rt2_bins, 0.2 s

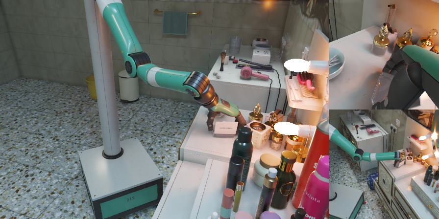R 701 287 28, -22 13 -97, 49 87 1, 79, tips 22 8 153, 30 108 154, 6 108 154. Camera 1394 -316 577, -80 39 -47, 44 90 0

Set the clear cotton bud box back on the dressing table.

0 129 128 127 128 128 128 117 128 128 128 128 128 128 128 128 128
